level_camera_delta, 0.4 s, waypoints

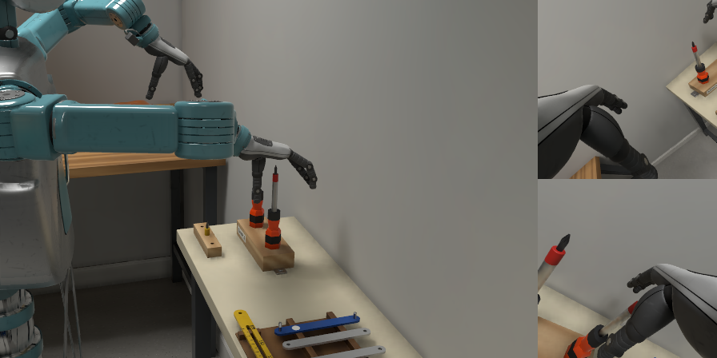R 49 537 1333, 31 95 4, 94 -31 11, 96, tips 15 -12 123, 21 106 124, 4 106 125. L -213 413 1617, 0 100 0, -94 0 -33, 96, tips 15 12 123, 21 -106 124, 4 -106 125. Base. Camera 705, 1 36 93, 100 -3 0

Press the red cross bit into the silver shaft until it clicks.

R482430458500500500500t500500500i500500500m500500500 L500501500 B500500500
